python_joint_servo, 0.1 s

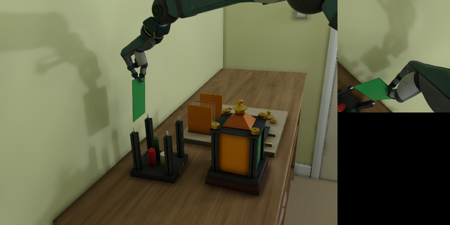R joints 58 51 52 36 -14, 470 -650 1091, -8 -16 -98, 68 -73 7, 0, tips 15 34 124, 17 46 124, 6 45 63. Torso joints 662. Base. Camera 664 258 1353, -28 -88 -38, -94 33 -6
arm.servo_j([1.017, 0.885, 0.906, 0.623, -0.251])
arm.gripper.move(0.000)
arm.move_thumb(0.015, 0.034, 0.124)
arm.move_index(0.017, 0.046, 0.124)
arm.move_middle(0.006, 0.045, 0.063)
torso.move(0.662)
base.move(0.000, 0.000, 0.000)

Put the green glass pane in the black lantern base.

arm.servo_j([1.028, 0.934, 0.831, 0.683, -0.222])
arm.move_thumb(0.016, 0.044, 0.121)
arm.move_index(0.019, 0.040, 0.121)
arm.move_middle(0.006, 0.044, 0.064)
